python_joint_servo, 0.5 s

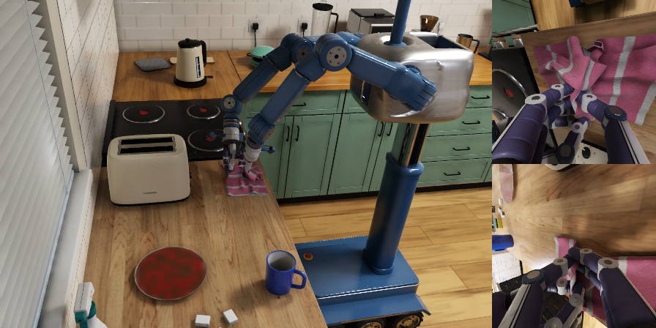R joints 103 -18 52 61 -45 62, 675 94 53, 11 63 -77, 10 -77 -63, 0, tips 0 -6 146, 12 -1 146, -12 7 148. L joints 120 -6 85 52 -34 -135, 624 91 55, 14 -40 -90, 14 91 -39, 0, tips 0 10 147, 12 -6 148, -12 -6 148. Torso joints 840. Camera 908 1398 931, -18 -82 -54, -98 19 5
right.servo_j([1.792, -0.321, 0.915, 1.057, -0.788, 1.075])
right.gripper.move(0.000)
right.move_thumb(0.000, -0.006, 0.146)
right.move_index(0.012, -0.001, 0.146)
right.move_middle(-0.012, 0.007, 0.148)
left.servo_j([2.088, -0.103, 1.483, 0.902, -0.587, -2.354])
left.gripper.move(0.000)
left.move_thumb(0.000, 0.010, 0.147)
left.move_index(0.012, -0.006, 0.148)
left.move_middle(-0.012, -0.006, 0.148)
torso.move(0.840)

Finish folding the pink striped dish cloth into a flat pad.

right.servo_j([1.791, -0.320, 0.913, 1.056, -0.788, 1.080])
right.move_thumb(0.000, 0.008, 0.138)
right.move_index(0.012, -0.010, 0.141)
right.move_middle(-0.012, -0.007, 0.142)
left.servo_j([2.082, -0.096, 1.478, 0.918, -0.594, -2.385])
left.move_thumb(0.000, 0.004, 0.145)
left.move_index(0.012, 0.000, 0.145)
left.move_middle(-0.012, 0.000, 0.146)
